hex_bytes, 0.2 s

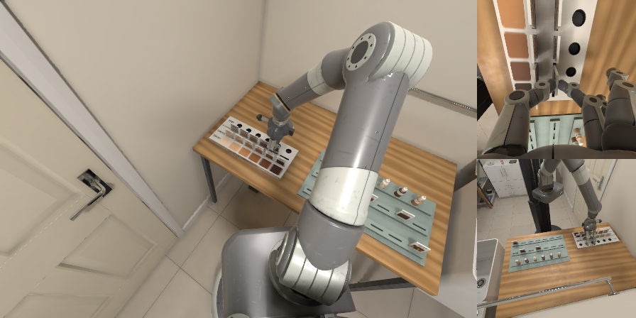R 175 795 606, 6 99 10, 56 -12 82, 0, tips 0 -12 176, 30 99 175, 0 10 178, -30 95 176. Base. Camera 893, 0 84 55, 100 0 0

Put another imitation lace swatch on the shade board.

8158098247F17E77FEFFF800800800800800800800800800800800800800800800
